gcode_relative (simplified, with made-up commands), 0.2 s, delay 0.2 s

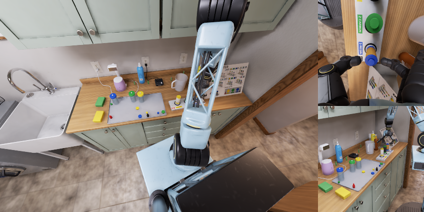R 453 -417 1028, 2 -1 -100, 98 -18 2, 50, tips 0 -38 159, 30 124 158, 0 36 162, -30 124 157. Camera 7 172 1733, 53 -24 -81, -41 -91 0

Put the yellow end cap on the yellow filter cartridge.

G91 G1 X8.0 Y53.4 Z9.6 A0.1 B0.2 C5.6 S50.3
